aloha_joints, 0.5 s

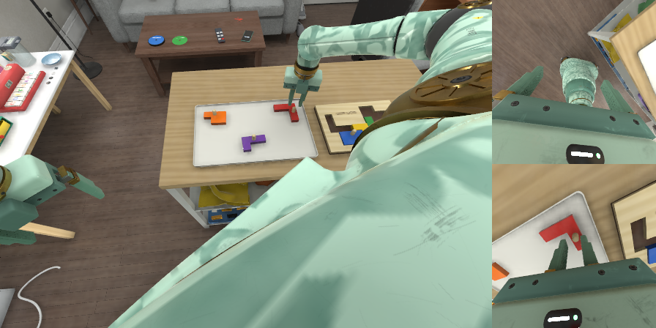R joints 51 78 -70 88 104 -77 81, 391 -526 63, 0 1 -100, -77 -64 0, 26. L joints 71 36 -63 122 134 -142 135, 389 143 237, 0 0 -100, 0 -100 0, 110. Torso joints 352. Head -41 62. Camera 109 -43 589, 35 -31 -88, -66 -75 0
[1.245, 0.629, -1.096, 2.124, 2.345, -2.487, 2.349, 1.00, 0.888, 1.369, -1.219, 1.533, 1.814, -1.342, 1.415, 0.23, 0.352, -0.721, 1.083]

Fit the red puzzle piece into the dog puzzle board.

[1.245, 0.629, -1.096, 2.124, 2.345, -2.487, 2.350, 1.00, 0.838, 1.324, -1.234, 1.473, 1.770, -1.259, 1.373, 0.23, 0.352, -0.721, 1.083]
